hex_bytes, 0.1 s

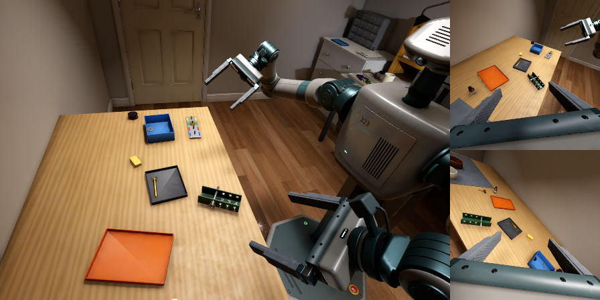R 24 434 839, -68 49 -55, -73 -42 54, 128. L 148 422 286, -51 59 63, 63 -24 74, 128. Camera 1520, 6 64 76, 100 -10 0

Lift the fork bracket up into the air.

8008008008008008000008198DB8C584B7E67EC000
